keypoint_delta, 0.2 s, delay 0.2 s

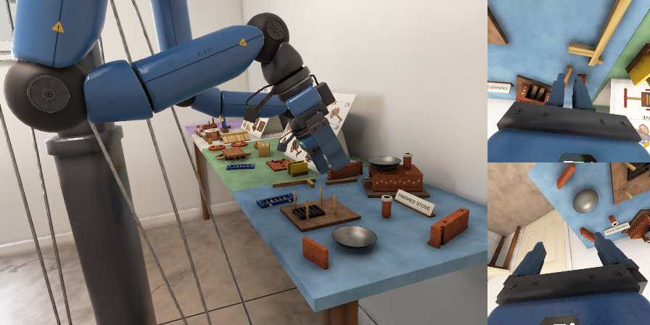R 143 150 544, 46 89 -4, 7 0 100, 94. L 224 315 977, 41 91 5, -13 0 99, 19. Base. Camera 376, -2 27 96, 100 9 0

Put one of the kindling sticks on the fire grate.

R500500500 L515530502500501499498501499 B500500500
